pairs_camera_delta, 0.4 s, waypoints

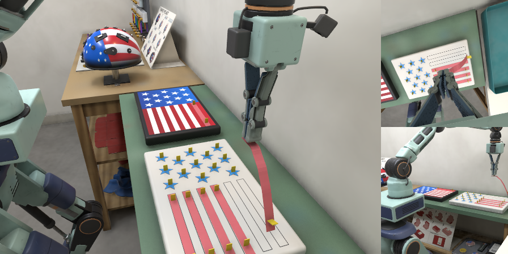R 105 4 450, 0 86 50, 28 48 -83, 0. Base. Camera 442, -1 -87 -50

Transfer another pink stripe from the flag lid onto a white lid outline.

position x=+9 y=+47 z=-15 rotation rx=-0.2 ry=+0.3 rz=-0.4
